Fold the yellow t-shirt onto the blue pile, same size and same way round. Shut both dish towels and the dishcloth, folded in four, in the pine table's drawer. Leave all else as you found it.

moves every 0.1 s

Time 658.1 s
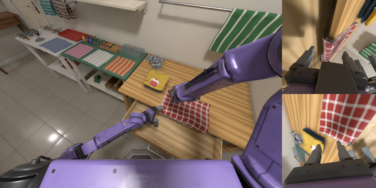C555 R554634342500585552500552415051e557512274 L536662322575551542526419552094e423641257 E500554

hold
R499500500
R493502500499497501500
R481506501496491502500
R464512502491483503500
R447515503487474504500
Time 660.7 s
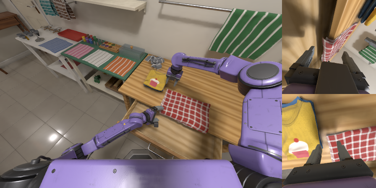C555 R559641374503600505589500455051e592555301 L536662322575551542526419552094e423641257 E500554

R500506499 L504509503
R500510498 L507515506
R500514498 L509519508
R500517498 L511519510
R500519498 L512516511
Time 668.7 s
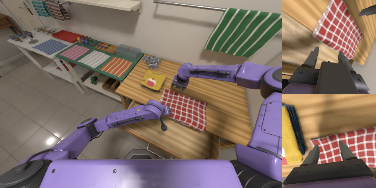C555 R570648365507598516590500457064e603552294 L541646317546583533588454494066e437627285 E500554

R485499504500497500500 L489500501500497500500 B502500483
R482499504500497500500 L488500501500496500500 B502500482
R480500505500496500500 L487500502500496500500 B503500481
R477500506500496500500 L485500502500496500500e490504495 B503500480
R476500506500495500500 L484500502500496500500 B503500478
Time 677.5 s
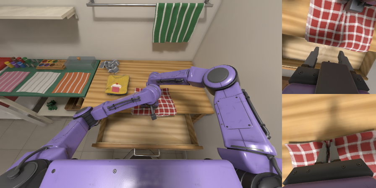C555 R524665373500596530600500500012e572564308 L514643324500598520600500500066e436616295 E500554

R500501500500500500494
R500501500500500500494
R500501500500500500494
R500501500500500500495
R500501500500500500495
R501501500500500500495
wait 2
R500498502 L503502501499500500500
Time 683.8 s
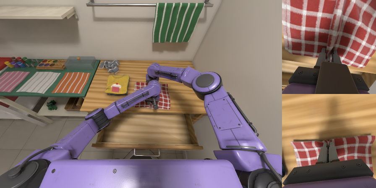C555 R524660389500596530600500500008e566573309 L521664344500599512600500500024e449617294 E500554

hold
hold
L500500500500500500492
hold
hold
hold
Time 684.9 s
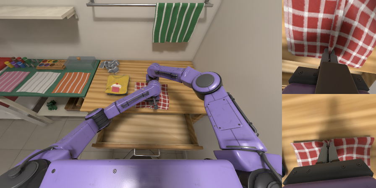C555 R524660389500596530600500500008e566573309 L521664344500599512600500500007e449617294 E500554

hold
hold
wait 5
R500494500500501500500 L500493500500501501500
R499488500 L500485500
R499479500499502500500 L500472500500502500500e500493505
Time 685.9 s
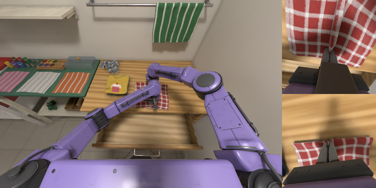C555 R524659389500595530600500500008e566571309 L521663344500599512600500500007e449616294 E500554

R500473500498503500500 L500463500500503500500e500491506
R500468499498504500500 L500458500500504500500e501488508
R500465499498504500500 L500456500500504500500e501485510
R500463498497504500500 L499456499500505500500e500484510
R501460497497506500500e504483498 L498454498500506500500
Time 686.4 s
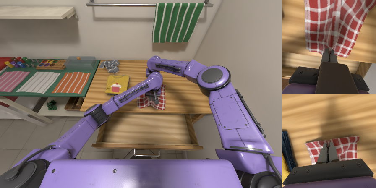C555 R524646389501596527600500495008e567565308 L521647344501599512600499495007e449612298 E500554

R501455495496507500500 L495453495500507501500e490473516
R502453492496508500500 L491452492500508501500e484467518
R502455490495508500500 L488455491500508501500e478464518
R502461488495509500500 L485462491499509500500e476468514
R501472488496512501500 L483474492499511500500
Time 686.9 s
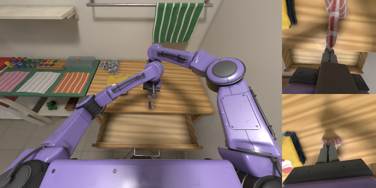C555 R524628386503598522599500484008e569556307 L518628341502599513599500484007e443600304 E500554

R500483488496514501500 L481484495499514500500
R499492487496516501500 L479492496499516501500e477494501
R498495486497517501500 L476495498499518501500e474494500
R496496485497518501500 L473496498499518501500
R495496484497518502500 L470497497499518500500
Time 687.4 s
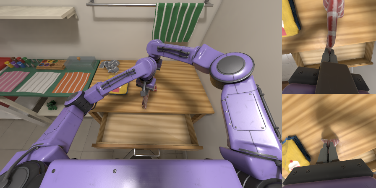C555 R524624381506598516593501463008e569551305 L509624340504599511593500463007e433596305 E500554

R493497484497518502500 L468497497499518500500
R492498483497518502500 L466498497499518500500
R492498483497518501500 L465498498499518501500e468499492
R491498482497518501500 L465498498499518501500e468498491
R490498482497518501500 L464498499499518501500
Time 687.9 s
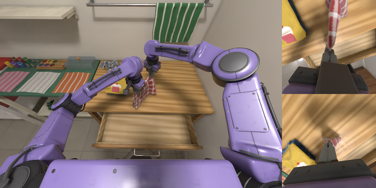C555 R521623374507599511581501441004e567547304 L495623339506599509581500441007e420597302 E500554

R490499482497518502500 L465498499499519500500
R490499481497519502490 L465499499499519500500e470497488
R489499482497519502500 L466500499499518500500e471495488
R488500481497518502500 L468500500500518501500e472493488
R487500481498518502500 L468500500500518501500e475494488
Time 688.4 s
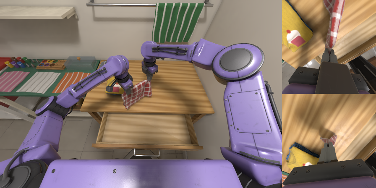C555 R517622367506600505562500422003e565543302 L481622338508599506563500422007e408596297 E500554

R486501481499518503500 L469501502500518501500e478496488
R484501481499518503500 L469501503500518501500
R483502482499518503500 L469502505500518501500
R481502482498518503500 L469502506500518501500e480496487
R479503481499518503500 L469504507500518500500
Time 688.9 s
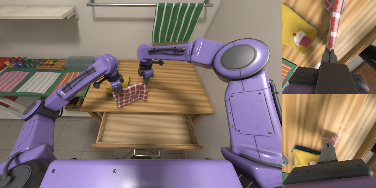C555 R510623359503600502541501409003e563540301 L469623340508600504541500409007e399595291 E500554

R477503480499519503500 L469504508500518500500
R476504480499518503500 L469504508499518500500e485495489
R475504480499518503500 L468504509500518501500e486494490
R475505480499518503500 L468504510500519501500e486492490
R475505480499518503500 L470505510500518501500e488493491
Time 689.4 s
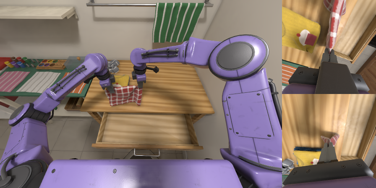C555 R500624351500600501516501401003e557537299 L456625343509600501516500401007e393593287 E500554

R478505483499515503500 L474504509500515501500
R482504487499512502500 L481504507500512501500
R489502492 L489502504
R495501496 L495501502
hold
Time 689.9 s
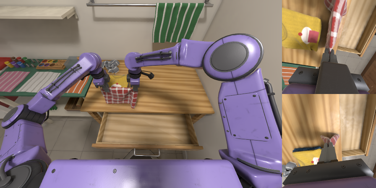C555 R494626346498600500501500400003e553535297 L449626346508600500500500400007e391592285 E500554

hold
hold
L500500500
hold
hold
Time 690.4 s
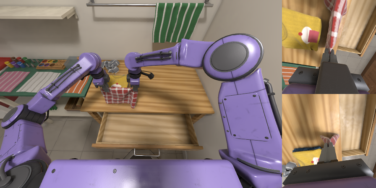C555 R494626346497600500501500400003e553535297 L448626346508600500501500400007e390592285 E500554

hold
hold
hold
hold
hold
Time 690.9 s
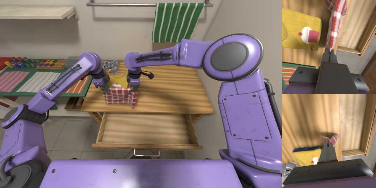C555 R494626346497600500501500400003e553535297 L448626346508600500501500400007e390592285 E500554

hold
hold
hold
R500502501500501497500 L500501501500500499500
R499504503500501494500 L500503503
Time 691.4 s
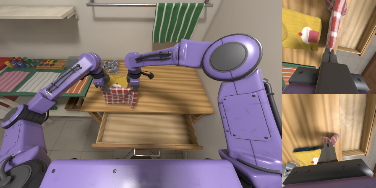C555 R494626346499600500500500400003e553535297 L448626346508600500501500400007e390592285 E500554

R499507503500501490500 L500506504
R499509503500500487500 L500509503500500499500
R500511500501500486500 L500511500501501498500
R501512496502500488500 L500513496
R500514486503500493500e488500496 L500515486503500499500e488501487
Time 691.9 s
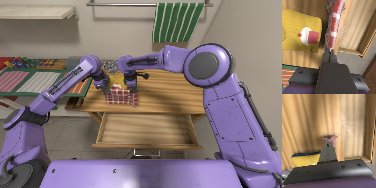C555 R493631346515599501500501400003e543539297 L448630346510599501500501400007e390594284 E500554

R501516476503500496500 L500516476503500500500
R501518469504500499500e501489494 L500518468504500500500
R501518465504500500500e505489495 L501518465504500500500
R500518466505500502500e506489495 L501519466505500500500
R500519468506500503500e502488493 L500519469506500500500
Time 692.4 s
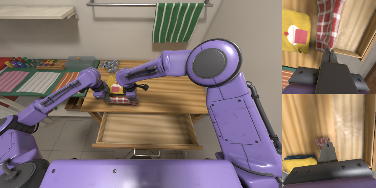C555 R494638334516598507500507400003e543536295 L448638334510599507501507400007e383595275 E500554

R501519471506500503500e498488491 L500520471507500500500
R501520472507500504500e497491493 L500520472507500500500
R500521474506500504500e498495496 L500521473506501500500
R500523475506499504500e499500499 L500522475506501500500
R500525477506499504500e497503501 L501524477505500500500
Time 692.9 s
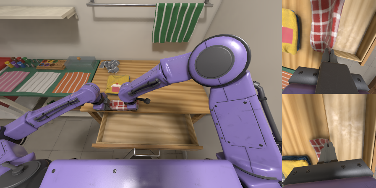C555 R494647324511598516500516401003e542533292 L448647323510598516500516401007e377595264 E500554

R500527478506499504500e495506502 L500526479506500500500
R500528479506499504500e493508503 L500528480505500500500
R500529481505499504500e491510503 L500529481505500499500
R500525484504499503500e491510503 L500526485505500500500
R500520489503500503500e493509503 L501520489
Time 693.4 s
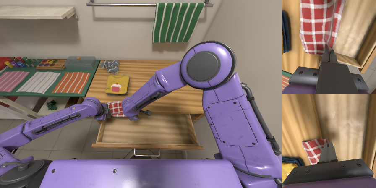C555 R494658316506597523501523403003e539536293 L448658316510597523500523403007e374594256 E500554

R500512493e495506502 L500512493
Re498503501
hold
hold
hold
R500504498e500503502 L500504498
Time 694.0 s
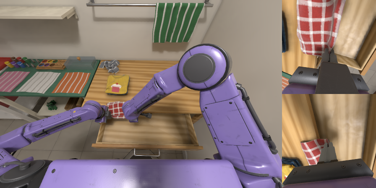C555 R494660315505597524500524403003e538537294 L448660315510597524500524403007e374595255 E500554

R500509495500500501500e501508505 L500509495
R500516490499500501500e502514509 L500516490499500500500
R501521487499499502500e504519512 L500520487
R500523485498499502500e506523514 L501523484498500500500
R500524484498499503500e508525515 L500524483498500500500
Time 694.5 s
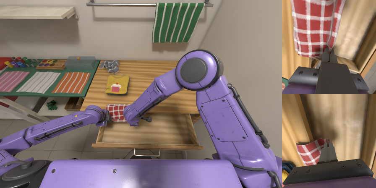C555 R494667310503597522501522403003e539543298 L448667310510597523500523403007e374596253 E500554

R500524483498500503500e509527515 L500524483497500500500
R500524483498500503500e511529515 L500525483497500500500
R500524483497500502500e513532515 L500524483497500500500
R500524482496499502500e516534515 L500524482496500501500
R500524482495500502500e515535513 L500524482495500501500
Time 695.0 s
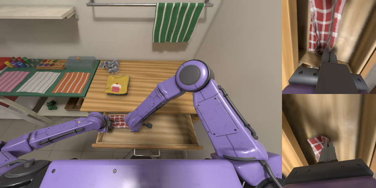C555 R494677303500598518501518402003e544555304 L448677303509598518500518402007e374598252 E500554

R500524481495500503500e512531510 L501524481494500501500
R500523480494500503500 L501523480494500501500
R500521479494500502500 L500521478493500502500
R500519477493500502500 L500519477493500502500
R500517476492500502500 L500517475492500502500
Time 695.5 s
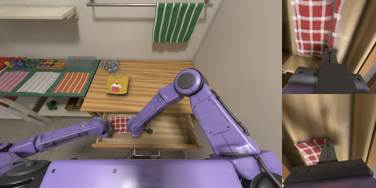C555 R494686295497599510500510400003e547566306 L449686295507599509500509400007e376602251 E500554

R501514478493500502500 L500514478493500501500
R501510482494500501500 L500510482494500501500
R501506488496500501500
L500502495
hold
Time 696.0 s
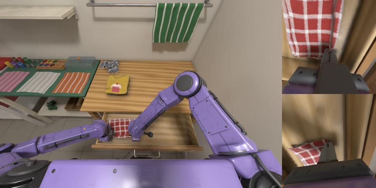C555 R494688290495600504500504400003e547569307 L448689290506600503500503400007e376603251 E500554

hold
L500500500
hold
R500503499499500499510 L500500499
R500503498499500499504
R500503497499499500510 L500500497500500500507
R500499496 L500499496
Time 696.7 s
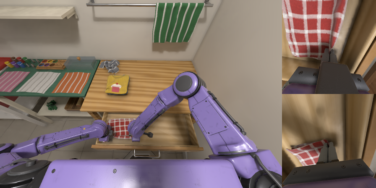C555 R494689289495600503500503400011e546569307 L449689289506600503500503400012e376603251 E500554

R500498495500500500511 L500498495500500500511
R501496495 L500497495
R500495495500500500504 L500497495500500500503
R500494495 L500495495
R500492495e502497500 L500492495
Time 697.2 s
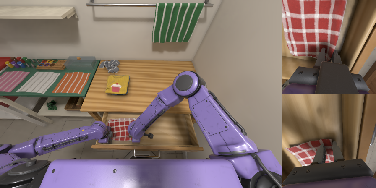C555 R494688287495600503501503400026e546568307 L449688287506600503500503400026e376602250 E500554

R500488495e503493500 L500487495
R500484496e504489500 L500483496
R501481497e503485499 L500480497
R501478499e506482499 L501477499
R503474501e510480499 L501474501
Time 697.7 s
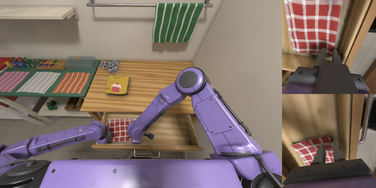C555 R494682285495600503500503400026e548564307 L449682285506600503500503400026e374598249 E500554

R505471504500500500503e513477498 L500471503500500501503
R507471506501500499500e515476498 L499471506
R511472508 L497472508
R514473511501500498500 L495472511500500501500
R519473515502500498504 L492473515500500502504
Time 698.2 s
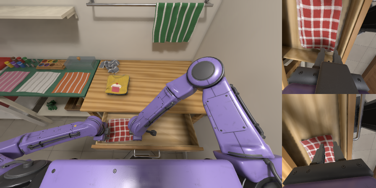C555 R497669288496600504501504400029e554554306 L448670288505600504500504400029e372593250 E500554

R524474519 L489473520
R529474523502500499503 L486474524500500502503
R533475527502501499500e542479493 L483475528
R538475531502501498500e547482491 L480475531501500502500
R542476534502500498500 L477476534
